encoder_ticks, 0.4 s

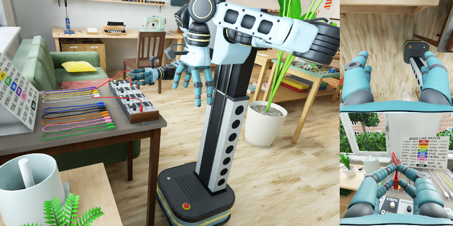R joints -40 18 -25 129 80 19 9, 396 -108 177, 98 21 -2, 21 -98 0, 0, tips 19 -7 131, 19 8 131, -19 10 131, -19 -12 130. L joints 90 88 -78 122 -83 101 -55, 367 363 291, 0 0 -100, 0 -100 0, 112, tips 19 66 131, 19 -66 131, -19 -66 131, -19 66 131. Torso joints 759. Base. Camera 699 867 525, -42 -79 -46, -90 43 8
1596,2256,1765,3521,2955,2260,2145,0,19,-7,131,19,8,131,-19,10,131,-19,-12,130,3073,3051,1165,3442,1102,3193,1422,112,19,66,131,19,-66,131,-19,-66,131,-19,66,131,759,0,0,2048

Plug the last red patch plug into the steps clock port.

1663,2160,1606,3296,2750,2525,2260,0,19,16,119,19,-25,110,-19,-20,112,-19,18,113,3073,3051,1165,3443,1102,3192,1423,112,19,66,131,19,-66,131,-19,-66,131,-19,66,131,759,0,0,2048
